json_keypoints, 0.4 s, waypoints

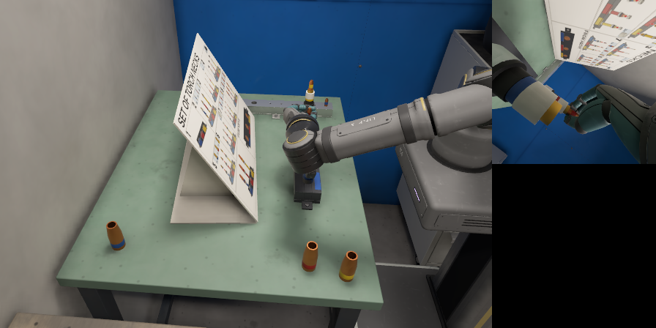R 422 1 167, -60 -78 -17, 79 -61 1, 0, tips 14 35 102, 19 46 105, 5 39 101. Base. Camera 506 747 627, 7 -76 -64, -100 -9 0
{"arm": {"points": [494.2, 94.4, 187.9, 413.8, 7.2, 166.9, 429.6, -5.1, 167.0], "thumb": [14.0, 35.2, 102.5], "index": [18.7, 46.1, 104.6], "middle": [5.1, 39.0, 100.8]}, "base": [0.0, 0.0, 0.000]}

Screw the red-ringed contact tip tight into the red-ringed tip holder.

{"arm": {"points": [495.6, 95.7, 187.3, 406.8, 15.2, 166.1, 439.7, -10.4, 166.3], "thumb": [12.7, 23.1, 104.2], "index": [19.9, 56.2, 105.2], "middle": [5.6, 57.7, 104.9]}, "base": [-0.1, 0.0, 0.000]}
